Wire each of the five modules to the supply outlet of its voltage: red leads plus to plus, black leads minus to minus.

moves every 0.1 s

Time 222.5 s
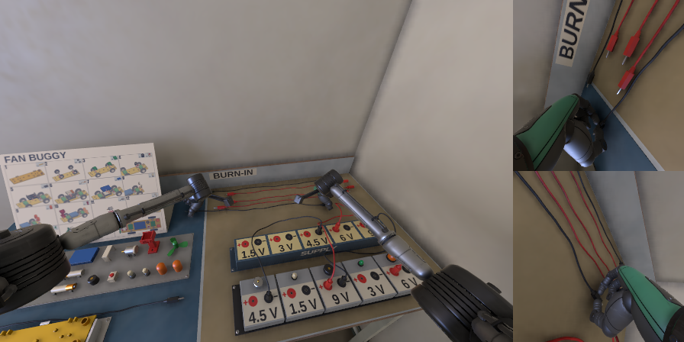C536 R568640378550586496487512598002t517534606i519557608m507544566r490540559l479541553e581591278 L438640367452587485508488401001t517466606i518443608m507456567r491460559l479460554e413574284 E500531

R498501500505498482500r500501499 L502501500502502519500t502492496m500500497r499499498l500499498
R498502500506498482500 L502501501503502519500
R498502499508498482500t501505498i501495498m500500499l500500499 L502501501504502519500m500499498r500499498l500499499
R498502499509499482500t501506497i501495497m500500498r499501498e496503499 L502501500506501520500t501492496l500499499
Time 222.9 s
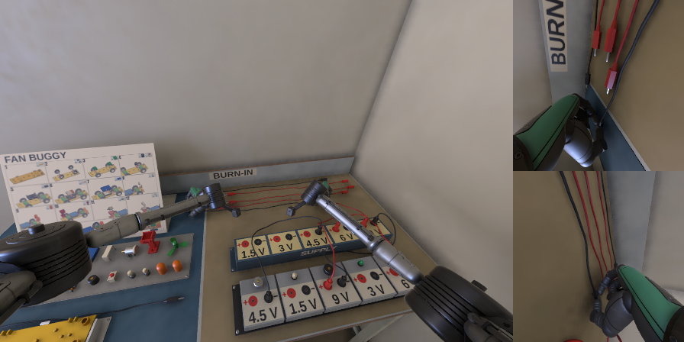C536 R568639379570571505487507599002t517534606i519557608m507545565r490541558l479541553e579593278 L438640368431572489508493401001t517466606i518443608m507456563r490459557l478459552e421576287 E500531

R498503499509499484500t501507497i501494497l500501499 L502501500507501519500
R498502500506500489500t501508496i500493496l500501499 L501500500505501512500r500498499
R499502500i501492496r500501499 L500500500502500505500
hold
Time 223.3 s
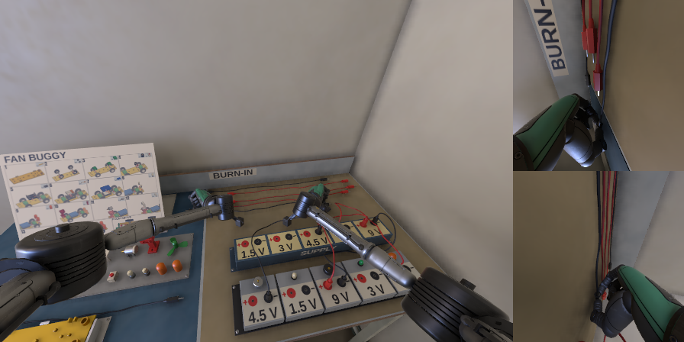C536 R568639378580559511487500599001t517534606i518557608m507545563r490542556l478542551e577593278 L438639368420559494508501400002t517466606i518443608m507455563r490457556l478458551e425577288 E500531

Lt501495498i501506497
Rt502508496m500501499 Lt501497499i501504498
Lm500500501r500500501
L500502501m500500502r500501502l501500501
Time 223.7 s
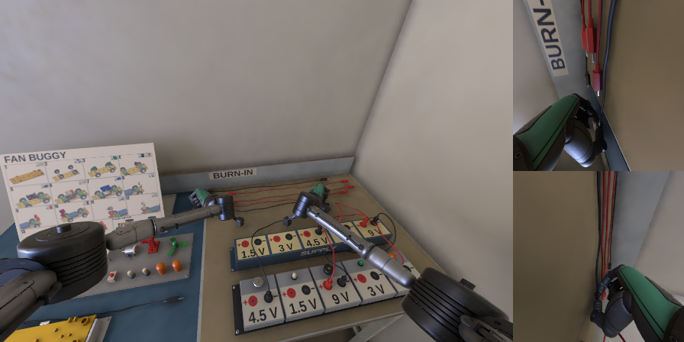C536 R568639378580558511487500599002t517534606i519557608m507545563r490543556l478542551e577593278 L438639368420559494508501400002t517466606i519443608m507455563r490457556l478458551e426577288 E500531

hold
hold
L500501500t501496498i501505497
Lt501495498i501506497m500500499r500500499
Lt501494497l500500499
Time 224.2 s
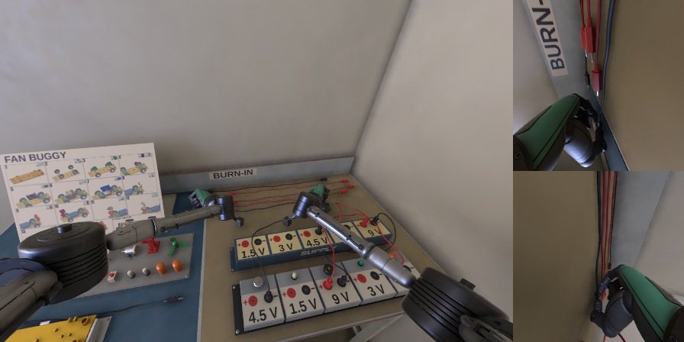C536 R568639379580558511487500599002t517534606i519557608m507546562r490543556l478542551e577593278 L438639368420559494508501400002t517466606i519443608m507455564r490458557l479458552e426577288 E500531

R500500500t503514493i502488492m500499501 L500500500t502489495i502511494m500501500l500501500
R499499500t504521487i504481486r500500501 L501499500t503482489i504517488
R499496500t504523486i504480485 L501496500t503480488i504519486
R498492501t504522487i505481486r500501500 L502492501t503478487i504520486m500499500l500499500
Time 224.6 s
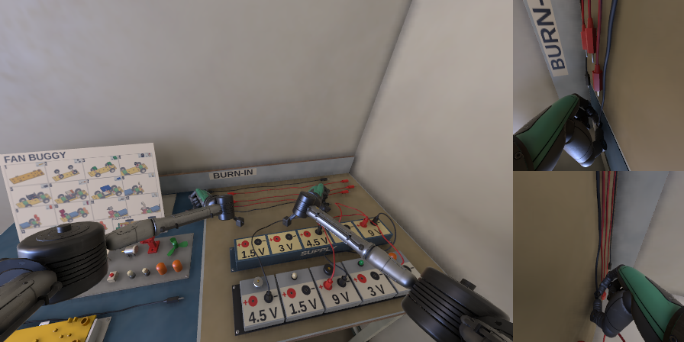C536 R568639378580559511487500599001t517534606i519557608m507545563r490543557l478542551e577593277 L438639368420559494508500400001t517466606i518444608m507456564r490458557l478459552e426577288 E500531

R499488500t503518490i503484489m500501499r500501498l500500499 L502487501t503482490i504517489m500499499r499499499l500499499e498492503
R498485500t502513493i502488492m500501498 L503484500t502486493i503514492m500499498
R497486499t502511494i502489493 L502486500t502489494i502511493r500499499l500499499
R498492499 L501493500
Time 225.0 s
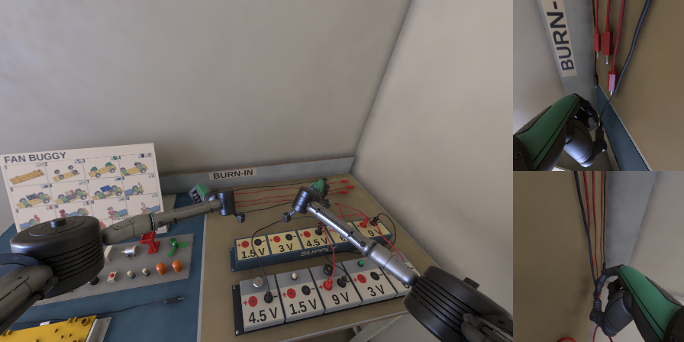C536 R567633378580559511487500599001t518535607i523556608m507546562r490543555l478542550e578592278 L439634368420559494508501400002t517466607i518444609m507455563r490457556l478458551e424575289 E500531

R499497500i498489493m500500501 L500498500
L500499500
hold
hold
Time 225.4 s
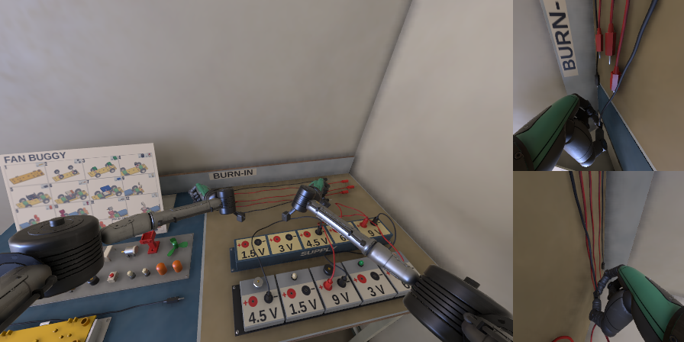C536 R567633378580559511487500599001t519535607i521556608m507546563r490543555l478542550e578592278 L439633368420559494508501400002t518466607i518444608m507455562r490457556l478458551e424574289 E500531

hold
hold
hold
L500499499
hold
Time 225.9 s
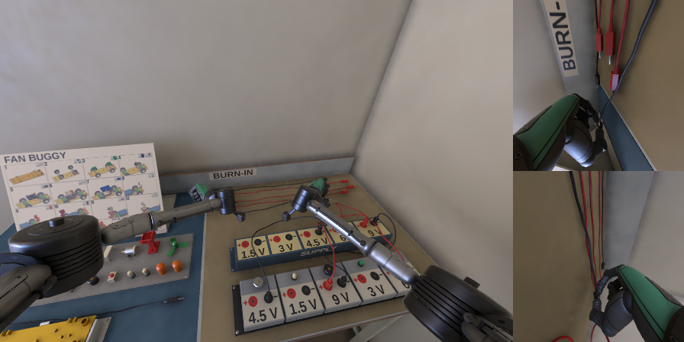C536 R567633378580559511487500599001t519535606i521556608m507546563r490543555l478542550e578592278 L439633368420559494508501400002t518466607i519444608m507455562r490457556l478458551e424574289 E500531

hold
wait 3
R499496499 L502496500
R498492499 L504492500
R497486498500500501500 L507486500500500499500
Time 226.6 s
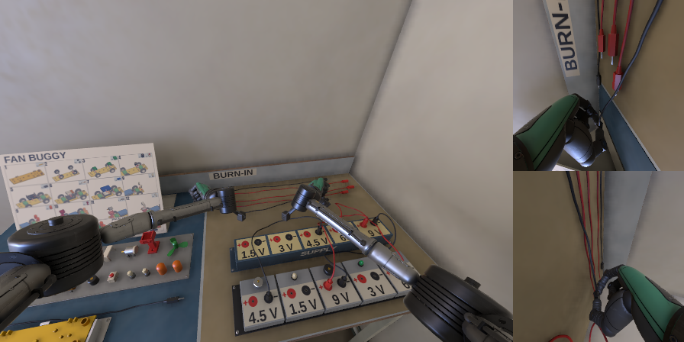C536 R566631378580559511487500599001t519535606i521556608m507546563r490543555l478542550e578592278 L440631368420559494508501400002t518466607i519444608m507455562r490457556l478458551e424574289 E500531

R498482497500501502500 L509483499499500498500
R499476496501502505500 L512476499499501495500
R501470494502503508500 L515471498499501491500
R504463491503504511500 L520463497499502488500
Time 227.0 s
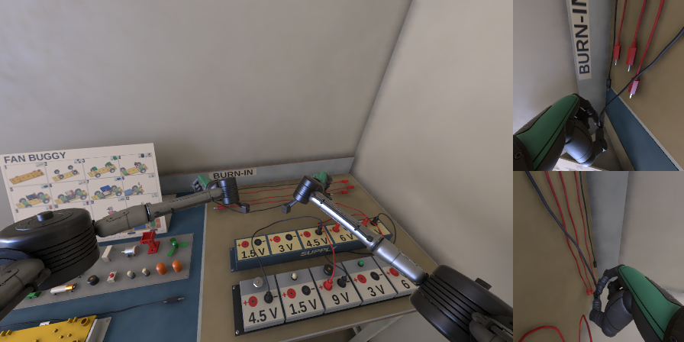C536 R566622376576564510489498599001t519535606i521556608m507546563r490543555l478542550e581591277 L445623368424565494507499400002t518466607i519444608m507455562r490457556l478458551e422571290 E500531

R508458489504505513500 L525458496498502487500e493483504
R513455486504505513500t502513494i500488493r500500501e521492495 L529455495498502487500t501488493i502512492e497482506
R516454485503505513500t502515492i500486491 L532455494499502487500t501488494i502512493
R518455483503505512500t503517490i503484489 L534456494499502487500t501487493i501513491
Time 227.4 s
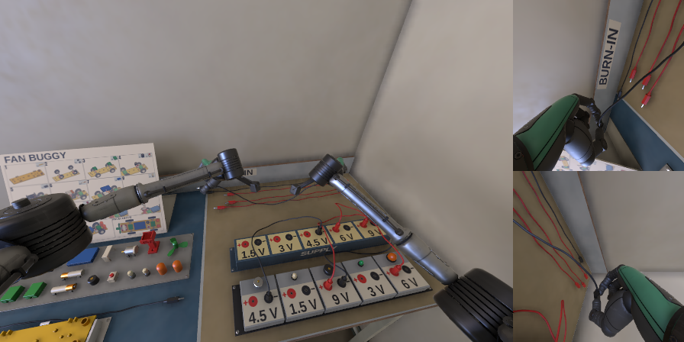C536 R570605371564576509496491600002t519534607i518556608m507546563r490543556l478542550e589589275 L456606366437577495503497400001t517466606i524445608m507455562r490457556l478458551e420564291 E500531

R519456482503505512500t502520488i504483488 L536457493498501487500t502489495i497510493
R521459481502505512500t502522486i504481486 L538459493498501487500
R523461480502505512500t502524485i505480485 L540462492499502487500i500511493
R523465478503505512500t502523484 L542465492499502487500e518488508
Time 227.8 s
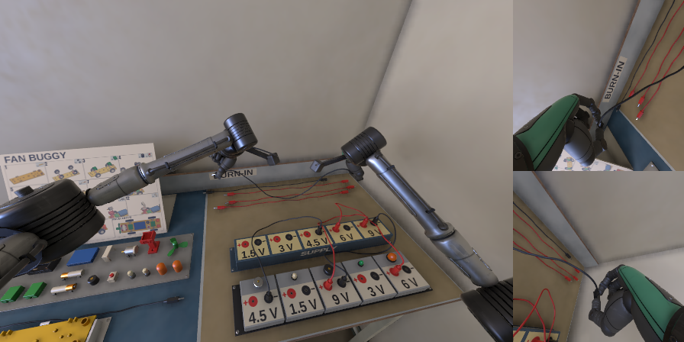C536 R577591365552585508504488599001t520535607i519556608m507546563r490543556l478542550e596586272 L470591364450586495501495400001t517466607i522444608m507455562r490457556l478458551e426560294 E500531

R524467477503505512500 L543467491498502487500
R525471476503505512500 L545471491498502487500
R525475475503505513500 L548476491499502487500
R525481473503505513500t501522486i504481486 L550481490499502487500e523484506
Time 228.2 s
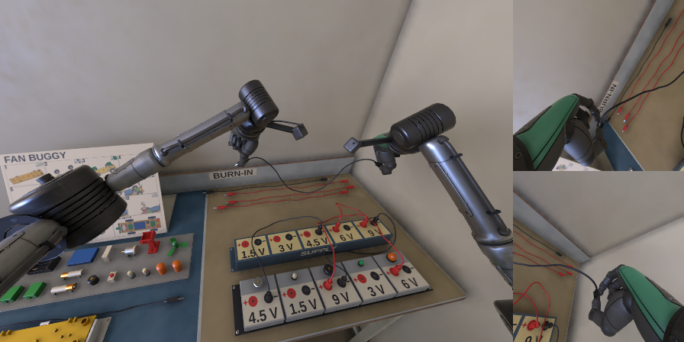C536 R587578354535593510514485598001t520535607i518556608m507546563r490543556l478542550e603585266 L491578360469595495496493400001t518466607i522444608m507455562r490457556l478458551e435556297 E500531

R525484473503505513500t502522485i505480485 L550484490499502487500e518476505
R524489473503505513500t502523484i505479484 L550488490499502486500t503488493i500512492e520482504
R523492472503505513500 L552492489499502486500t503485492i500514491e525494502
R522497472503505513500t501523484 L553497489499502486500t502486492i501513491
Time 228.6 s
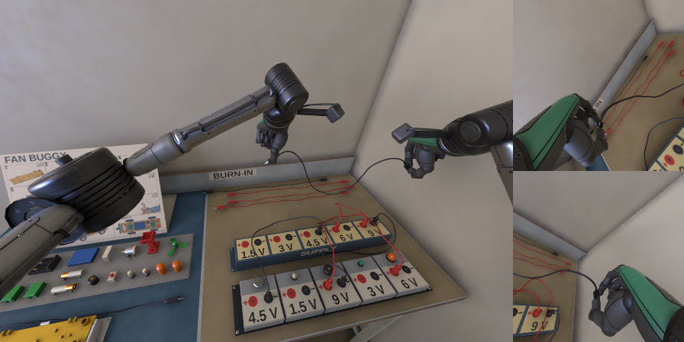C536 R597573343517598512523484596001t520535607i518556608m507546563r490543556l478542550e607588257 L513573356487599494492493401002t519466607i519444608m507455562r490457556l478458551e444550299 E500531

R521501472503505513500 L553500490499502485500t501488494i502510494
R519506472503505513500 L552504489499503485500
R516510472503505514500 L551507489499503485500t501486493i502513492e517500498
R513515473503505515500 L550512489499502484500t501484491i503514491e512491500
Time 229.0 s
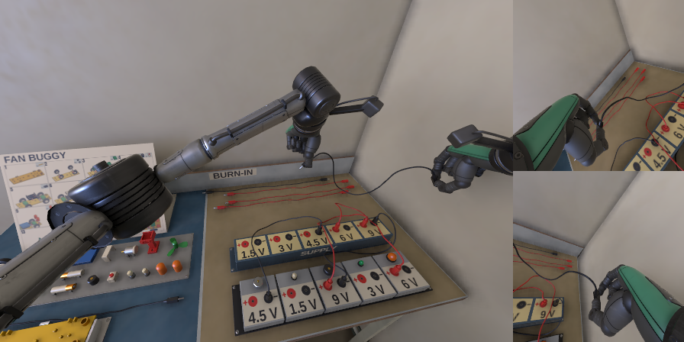C536 R604575332499599516533485593001t520535607i518556608m507546563r490543556l478542550e604596247 L535574352506600493487494401002t519466607i519444608m507455562r490457556l478458551e454552299 E500531

R510520473503506515500 L548516489499502483500t502481489i504516489e507490500
R506527474503506516500 L546522489498503482500t502479487i504518487e505496500
R502532475504506517500 L544526490498503481500t502477485i505520485e504499499
R498539477504506517500 L539533491498503481500e502502500
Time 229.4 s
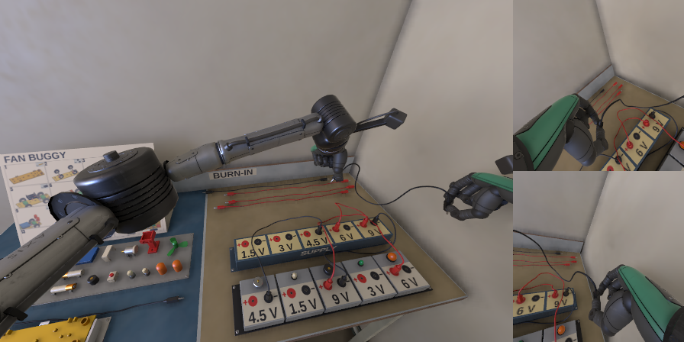C536 R606586322478595522543489589001t520535607i518556608m507546563r490543556l478542550e593607236 L556582348530595490482495402002t519466607i519444608m507455562r490457556l478458551e457549299 E500531

R496544480504506517500 L534538491499503481500e500506499
R494551484503506517500e459516461 L526545493499503481500i505521484e498520498
R493552488503506516500t500521485i504481486e471506452 L521547494498503482500e498532495
R494550491503505514500t500521486i504481487r500500499e484499451 L514548496498502485500e498537494
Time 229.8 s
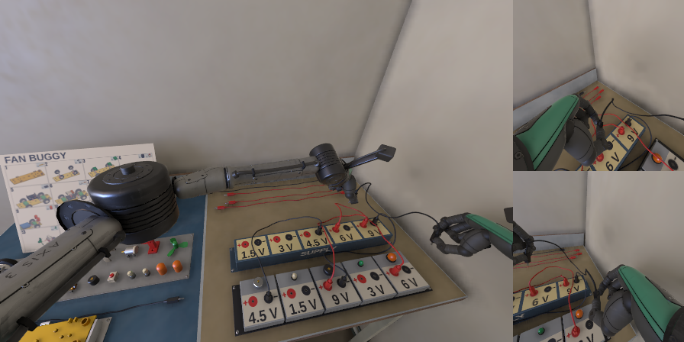C536 R604605315458586530553496585001t520535607i519557608m507546563r490543556l478542550e577613220 L569598345552584486477498403002t519466607i519444608m507455562r490457556l478458551e458556298 E500531

R496544494503504511500t499516490i503485490m500500499e492495458 L509543496499502489500
R498537496502502506500t499512493i502489493e498493468 L504537498500501493500
R498530498t500511493e503492476 L502530499t501478486i504519486e503522492
R499522499500500500500e505493484 L501522500t500482489i503516489m500500499r499500499
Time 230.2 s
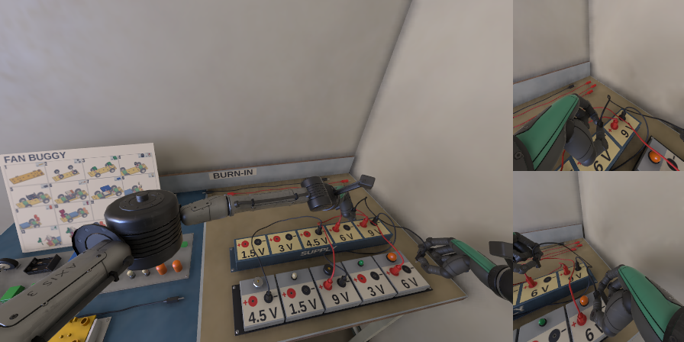C536 R602620313451580533556500583001t518535607i520557609m507546562r490543555l478542550e576610206 L572613344561578484475500403002t519466607i519444608m507455562r490457556l478458551e459567295 E500531

R499516500t501511494m500500501e504495489 L500516500t500487493i503512493r499499499l500500499
R500510500e505496492 L500511500t500489494i502511494
R500506500e506496493 L500506500t500488493
Re504497496 L500502500i502512493m500500501r500501500l501500501
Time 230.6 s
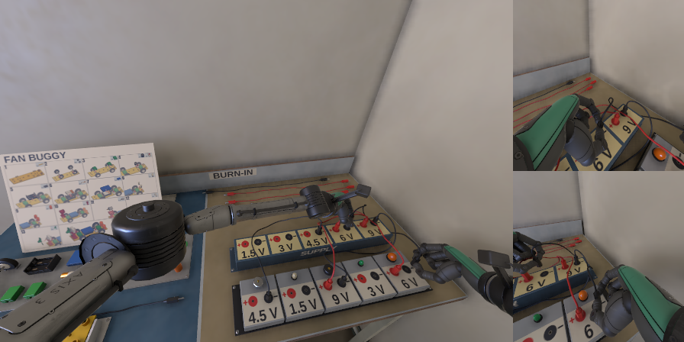C536 R602626313451580533556500583001t518535607i520557609m507546563r490543555l478542550e578608202 L573618344561578485475500403001t518466607i524445609m507455561r489456555l477458550e460570293 E500531

hold
hold
hold
L500500500
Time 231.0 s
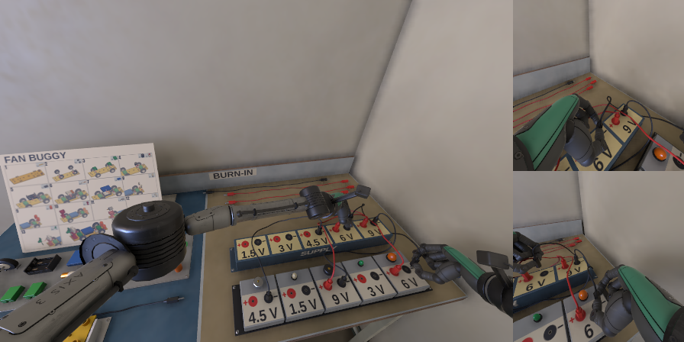C536 R602626313451581533556500583001t518535607i520557609m507546563r490543555l478542550e579608202 L573619344561578485475500403002t517466607i518444609m507455562r490457555l478458551e460570293 E500531

hold
hold
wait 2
R499503500503500504500 L500502499501500495500
R499507501505500507500e499498494 L501505497502500490500
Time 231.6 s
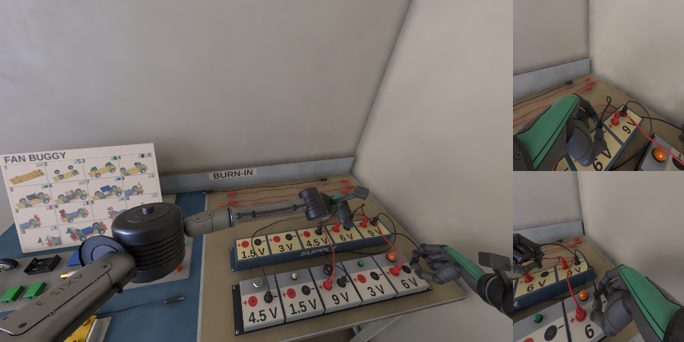C536 R602626313450579534556500583001t518535607i520557609m507546563r490543555l478542550e578608202 L573619344562577485475501403002t517466607i519444609m507455562r490457555l478458551e459571293 E500531

R499508500504500505500e504495491 L500507497501500491500t502486493i503513492
R499505500502500502500e507494492 L500506498
R500504500e504497496 L500505500t502487493i503512492
R500504500 L500504500
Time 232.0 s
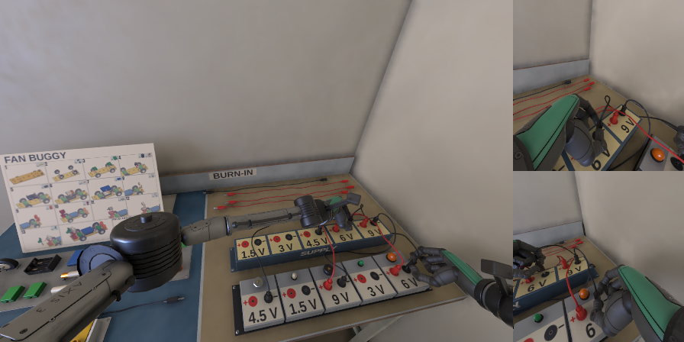C536 R602629314446575537556499583001t518535607i520557609m507546563r490543555l478542550e580607199 L573621343568572486476504403002t517466607i518444609m507455562r490457555l478458551e457575292 E500531

R500504500 L500504500i503512493
R499503500 L500503500
L500503499t502486493i503513492
Li503512492
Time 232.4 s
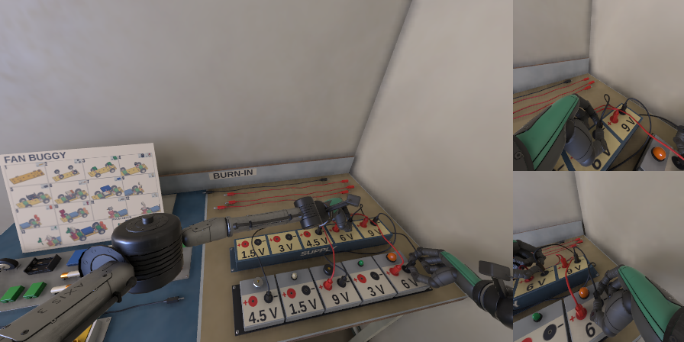C536 R602630314446575537556499583001t518535607i520557609m507546563r490543555l478542550e580607199 L573622343568572486476504403002t518466607i518444609m507455562r490457555l478458551e458575291 E500531

Lt502485492i503514491
Lt502483490i504516489
Lt502481489i504518488
Lt503479487i505520486
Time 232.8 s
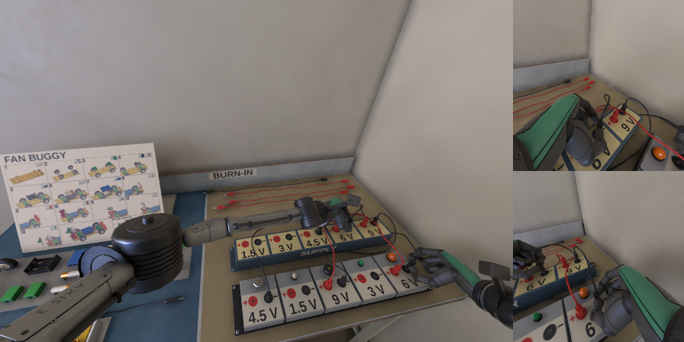C536 R602630314446575537556499583001t518535607i520557609m507546563r490543555l478542550e580607199 L573622343568572486476504403002t517466607i518444609m507455562r490457555l478458551e458575291 E500531

Rt502511495 L500500500t503476484i505522483
L500498500
L500496500
L499496501t503477485i505521484
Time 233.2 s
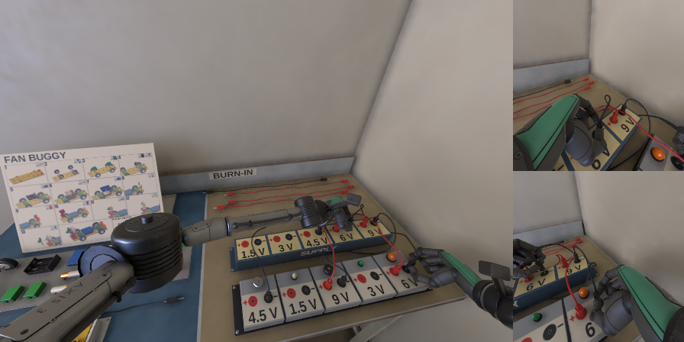C536 R602630314446575537556499583001t518535607i520557609m507546563r490543555l478542550e580607199 L573622343568572486476504403001t517466607i519444609m507455562r490457555l478458551e458575291 E500531

L499497501t503481489i504518488m500500499r500499500l500500499
L499500501t502486492i503514491r500499499
L500502500t502487493i503512492
L500503500
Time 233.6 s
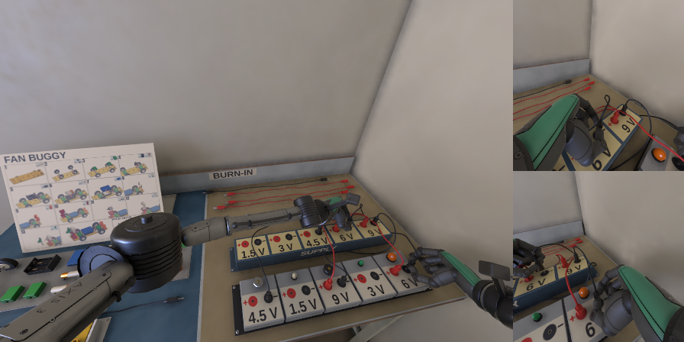C536 R602630314446575537556499583001t518535607i520557609m507546563r490543555l478542550e580607199 L573622344568572486476504403002t517466607i518444609m507454562r490456555l478458550e458575291 E500531

L500503499m500500501r500500501l501500501
hold
L500501500
hold
hold
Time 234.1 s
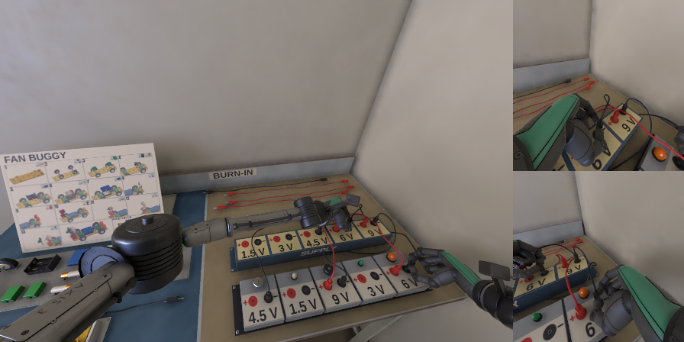C536 R602630314446575537556499583001t518535607i520557609m507546563r490543555l478542550e580607199 L573623344568572486476504403002t517466607i518444609m507454562r490456556l478458551e458575291 E500531

hold
R500501500
R500501500499500501500 L500500500501500500500
R500503500t502512494i501488492 L500502500
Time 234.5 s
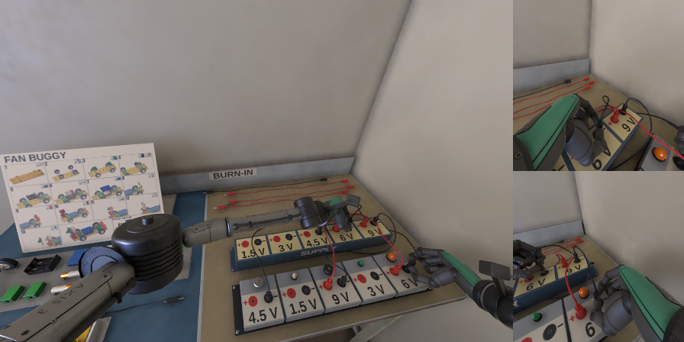C536 R602630314445575537556500583001t518535607i520557608m507546563r490543555l478542550e580607199 L573623344568572487476505403002t517466607i518444609m507454562r490456556l478458551e458575291 E500531

R500505500500500500500t503514492i502486490 L500504499
R500507499t503517491i502484489 L500506499
R499509499t502519489i503482488 L500508500501500500500t501485492i503514491l500501500
R499509499501500500500t501521487i505481486 L500509500t502483490i504516489
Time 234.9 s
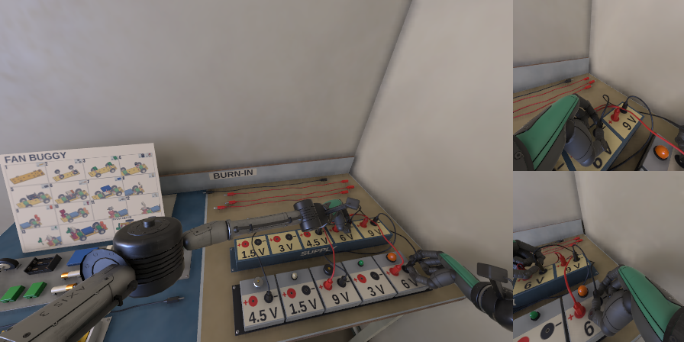C536 R602632314446575538556499583001t521535607i518557608m507546563r490543555l478542550e580607199 L573624344568572487476506403002t518466607i519444609m507454562r490456556l478458551e458577291 E500531

R499509500t501523486i505479484 L500508500501500500500t502480489i504518488
R499509499 L500509500t503478487i505520486
R499509500 L500510499501500500500t503476485i505522484
R499508500500500499500t500522486 L500510499t503475484i506522483
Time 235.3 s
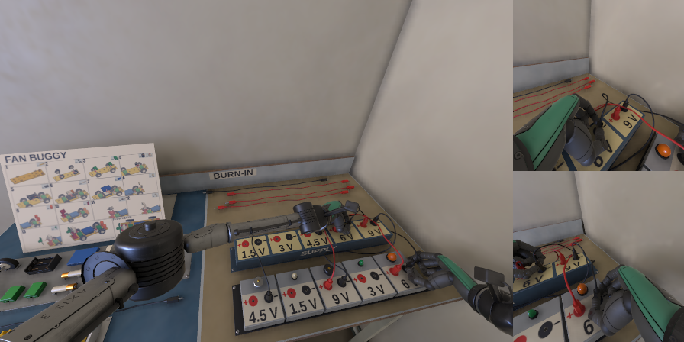C536 R602634314446575538556498583001t521535607i518557608m507546563r490543555l478542550e579607199 L573626344568572488475508403002t518466607i519444609m507454562r490456556l478458551e459578290 E500531

R499508500 L500509499
hold
R500505499
hold
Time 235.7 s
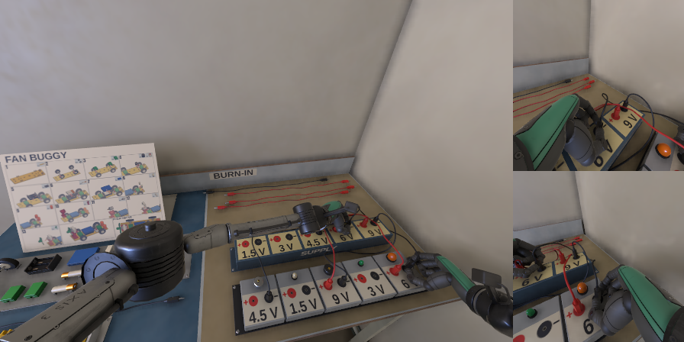C536 R602634314447575539556497583001t521535607i518557608m507546563r490543555l478542550e578607199 L573626344569572488475508403002t518466607i518444609m507454562r490456556l478458551e459578290 E500531

hold
hold
L500503500
L500499499
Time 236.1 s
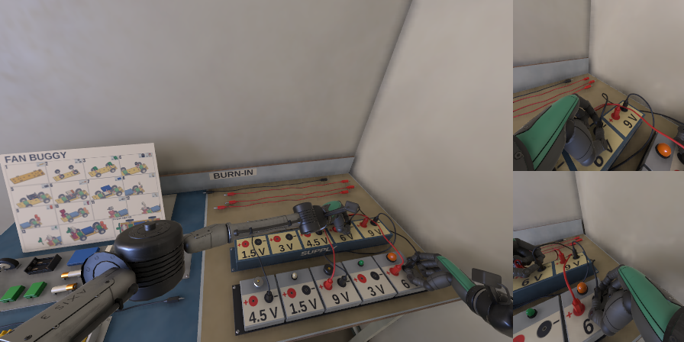C536 R602634314447575539556497583001t521535607i519557608m507546563r490543555l478542550e578607199 L573626344568572488475507403002t518466607i518444609m507454562r490456556l478458551e459578290 E500531

L500498499
L501498499
hold
hold
hold
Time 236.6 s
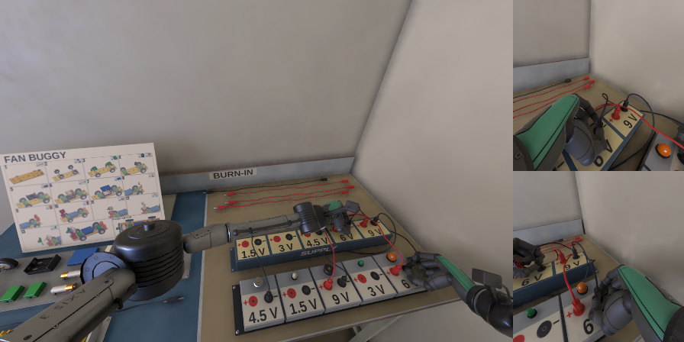C536 R602634314447575539556497583001t521535607i519557608m507546563r490543555l478542550e578607198 L573626343568572488475507403001t518465607i518444609m507454562r490456556l478458551e458578290 E500531

R500503499t499512494i502488493
R500501499t500501500i500499500
R499499500t500499500i498501500
Rt501498500
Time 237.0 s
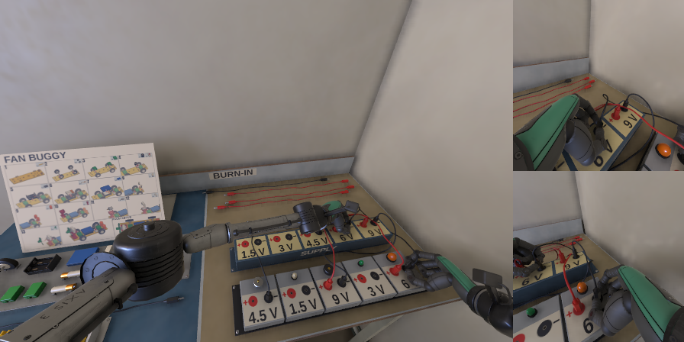C536 R602634313446575538556498583002t520534607i520558608m507546563r490543555l478542550e578607198 L573626343568572488475507403001t518465607i518444609m507454562r490456556l478458551e458578290 E500531

R500499500t501498500i499502499
R500498500t500497501i499503499
R500497499t499491501i498510499m500499504r500498504l501498502 L500498500
Rt497493501i498508500m500498507r500499503l501498505
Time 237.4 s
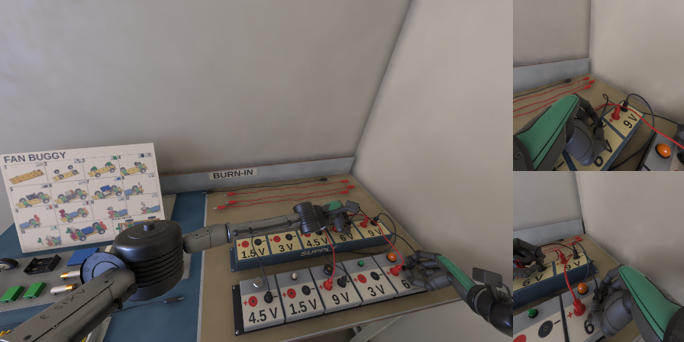C536 R601634313446575538556498583010t520529608i518563607m507545564r490543556l478541551e578607198 L573625343568572488475507403001t518466607i518444609m507454562r490456556l478458551e458578290 E500531

Rt497497499m500498507r500498506l500499504
R500499500m500500506l500499506
Rm500500504
Rm500500503r500500502l501499504
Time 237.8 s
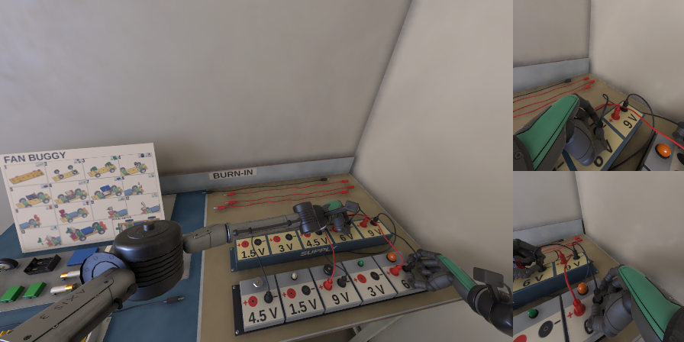C536 R601634313446575539556498583014t517526607i517568608m507544572r490541562l478539558e578607198 L573625343568572488475507403001t518466607i518444609m507454562r490456556l478458551e458578290 E500531

Rr500500502
Rr500500502
R500497499t500503500i500497500r500500503
R500482499498500499500t500505500i500495500r500500502
R500469498496500498500
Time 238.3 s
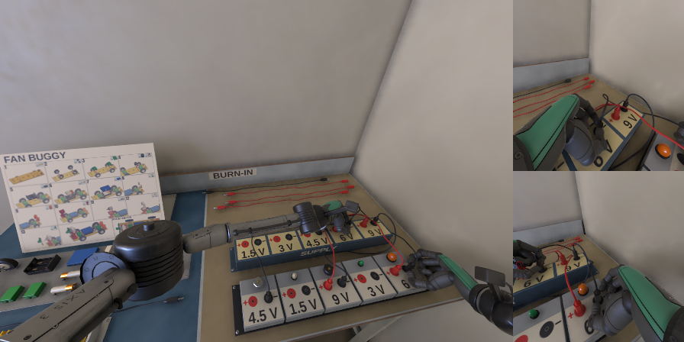C536 R602631313447576538556498583010t517529607i517565608m507543574r490540566l479539560e579607198 L573625343568572488475507403001t518466607i518444609m507454562r490456556l478458551e458578290 E500531

R500474499i500495500
R500489499498500499500t500502500i501495500 Li506523482
Rt500502500i501495500
Rt500503500i500495500
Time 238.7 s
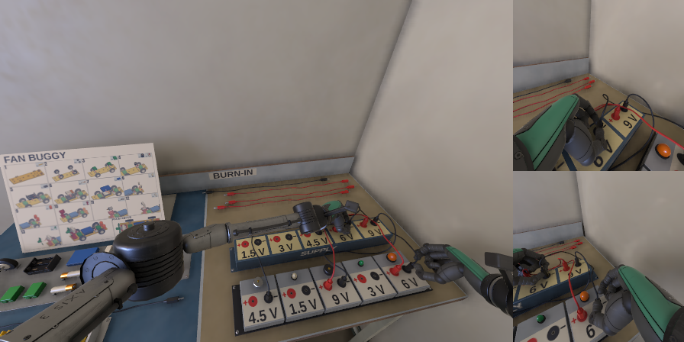C536 R602624313448578535556500583005t517532607i518560608m507543574r490540566l479539560e582606199 L573625343568572488475507403001t518466607i518444609m507454563r490456556l478458551e458578290 E500531

Rt500503500i500495500
Rt500503500i500495500
Rt500503500i501495500
Rt500503499i501495499
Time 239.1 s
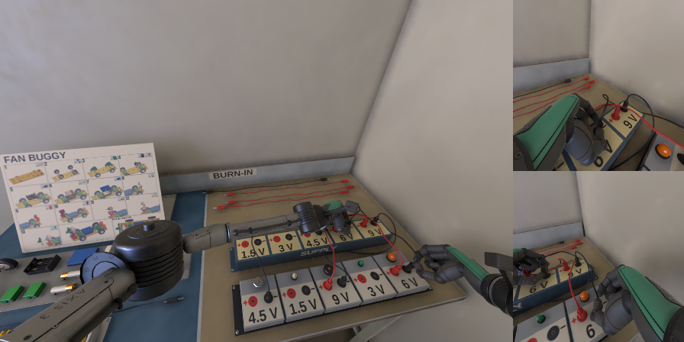C536 R602625313448578535556500583000t517536607i519553608m507543574r490540566l479539560e582606199 L573625343568572488475507403001t518466608i518444610m507454563r490456556l478458551e458578290 E500531

Rt500503500i501495499
Rt500504500i500495499
R499500500t500505499
R499501501t500503499i500499499
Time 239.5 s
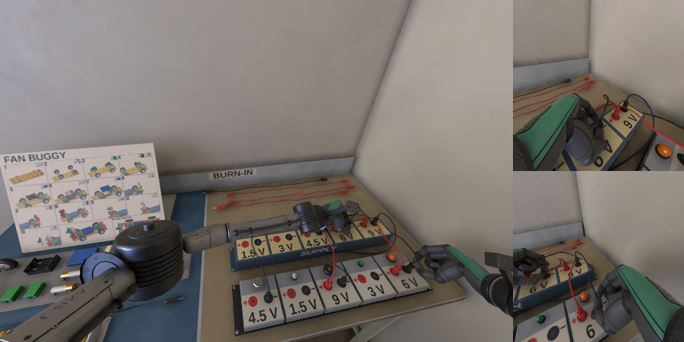C536 R602624313448578535556500583000t517538608i519551609m507543574r490540566l479539560e582606199 L573625343568572488475507403001t518466608i518444610m507454563r490456556l478458551e458578290 E500531

R499503501t500505497i501495496r500500499l500500499
R500504501m500500499r500500498l500501498
R500505500t500506497i501494496m500500498
R500507500t501506497m500500497r500500498
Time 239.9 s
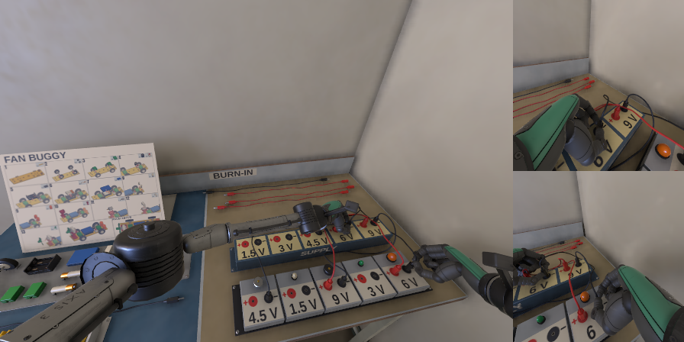C536 R602625313448578536556500583000t517538607i519551608m507543573r490540565l479539558e582606199 L573625343568572488475507403001t518466608i518444610m507454563r490456556l478458551e458578290 E500531

R500509499t501507497i502493496l500500499
R500511499r500500498
R501512499t500508496i500493496m500500499l500500499
R501512499t500509496m500500499l501500499
